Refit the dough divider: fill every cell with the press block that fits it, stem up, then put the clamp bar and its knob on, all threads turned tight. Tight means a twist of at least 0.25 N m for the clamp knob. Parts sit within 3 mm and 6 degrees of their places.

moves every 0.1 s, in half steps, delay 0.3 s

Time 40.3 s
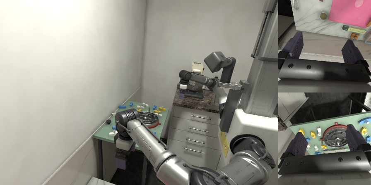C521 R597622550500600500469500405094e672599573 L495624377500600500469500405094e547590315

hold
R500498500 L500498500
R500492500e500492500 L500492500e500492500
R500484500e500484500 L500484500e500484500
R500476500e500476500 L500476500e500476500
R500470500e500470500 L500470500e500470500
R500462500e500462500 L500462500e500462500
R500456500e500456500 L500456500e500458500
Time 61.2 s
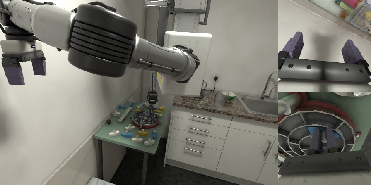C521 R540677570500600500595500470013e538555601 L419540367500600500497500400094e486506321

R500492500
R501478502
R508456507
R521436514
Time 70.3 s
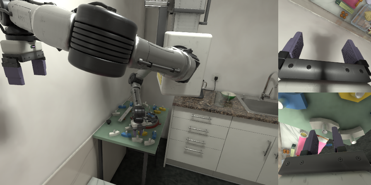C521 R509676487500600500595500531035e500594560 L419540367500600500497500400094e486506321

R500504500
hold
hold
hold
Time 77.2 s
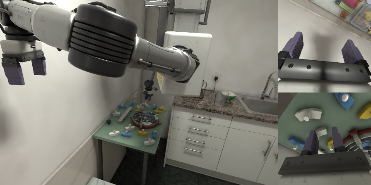C521 R533666624500600500570500429034e546541604 L419540367500600500497500400094e486506321

R494502514500498500500
R498500505
hold
hold
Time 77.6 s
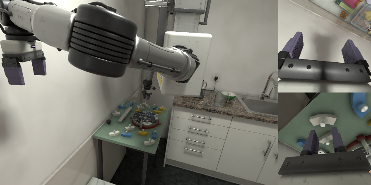C521 R530667634500600500574500432034e545547603 L419540367500600500497500400094e486506321

R500520500
R500540500
R500556496
R500558500500500500466
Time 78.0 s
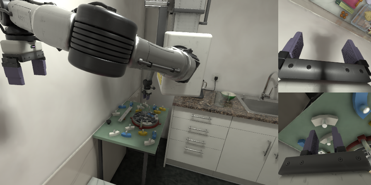C521 R530667635500600500574500433034e545548603 L419540367500600500497500400094e486506321

R500546500
R502530499
R501512502502500499500
hold
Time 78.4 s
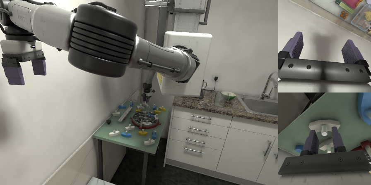C521 R530678635500600500574500433034e544559600 L419540367500600500497500400094e486506321

hold
hold
hold
hold
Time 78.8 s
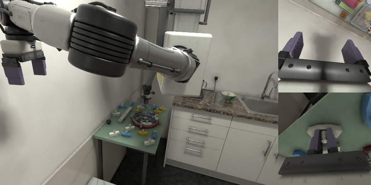C521 R530682635500600500574500433013e544564598 L419540367500600500497500400094e486506321

R499482498
R500462491
R507438467500496500500
R515428435500494500500
R516440428498494501500
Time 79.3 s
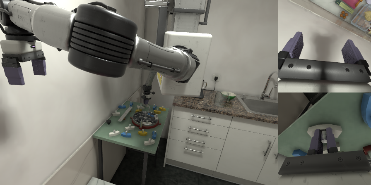C521 R530681635500600500574500433013e544562599 L419540367500600500497500400094e486506321

R513458436
R511470444497496499500
R512470446499494498500
R512472446
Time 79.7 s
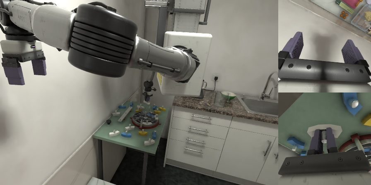C521 R533667625500600501576501435013e546543604 L419540367500600500497500400094e486506321

R511476449500496500500
R510478447500496500500
R511478449500496500500
R512478446500496500500
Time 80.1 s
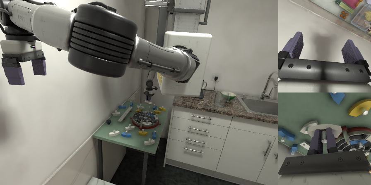C521 R535661613500600500578500438013e548535605 L419540367500600500497500400094e486506321

R517478430500494500500
R522476406500492500500
R522492397498492501500
R520522405498492501500
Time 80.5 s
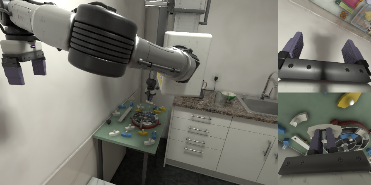C521 R537656602500600500580500440013e549529605 L419540367500600500497500400094e486506321

R514550429
R510564459
R505560484500498500500
R503542496
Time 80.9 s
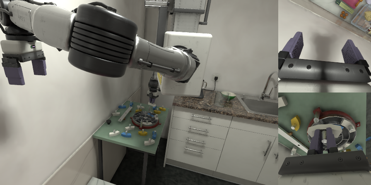C521 R542655583500600500583500445013e550531605 L420540367500600500497500400094e486506321

R500522500
hold
R500502500
hold
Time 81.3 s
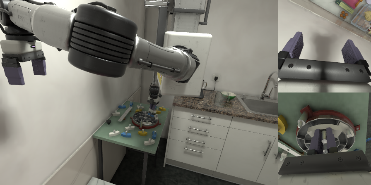C521 R543667577500600500584500446013e546544604 L419540367500600500497500400094e486506321

hold
R498512501
R499526503
R500536500
R502536499
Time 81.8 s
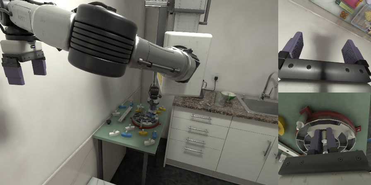C521 R543668577500600500584500446013e545545604 L419540367500600500497500400094e486506321

R500528500
R500518500
hold
R500502500
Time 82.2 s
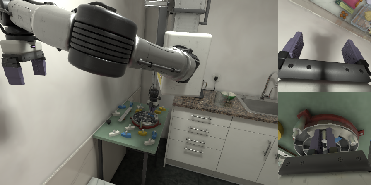C521 R543675577500600500584500446013e544551602 L419540367500600500497500400094e486506321

hold
hold
R499500498500500500510
R499500498500500500509
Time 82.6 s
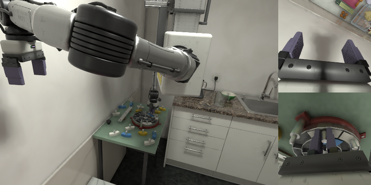C521 R543677577500600500584500446013e543553602 L419540367500600500497500400094e486506321

R500502500
hold
hold
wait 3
R500500500
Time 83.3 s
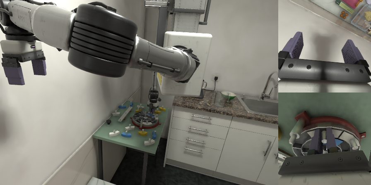C521 R543677577500600500584500446013e543553602 L419540367500600500497500400094e486506321

hold
R500492500
R500478500
R507460510
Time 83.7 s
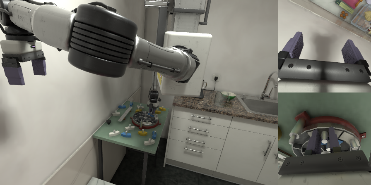C521 R543677577500600500584500446022e543553602 L419540367500600500497500400094e486506321

R518444525
R537446548500502500512
R557462572
R566480580500502500500
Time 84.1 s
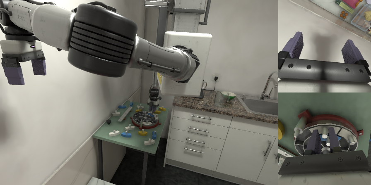C521 R544671578500600500584500446022e544549603 L419540367500600500497500400094e486506321

R558494571500502500500
R547502559500502500500
R545504553500502500500
R545506555
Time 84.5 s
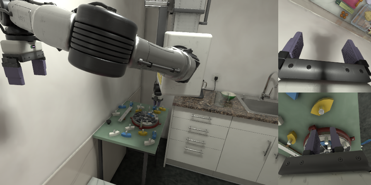C521 R555664593500600500584500445032e549538605 L420540367500600500497500400094e486506321

R544508556500502500500
R541510551
R540510549500502500500
R534508543
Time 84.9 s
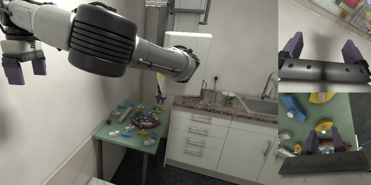C521 R564665604500600500583500444034e550538604 L419540367500600500497500400094e486506321

R524506532
R514504517
R506502508
hold
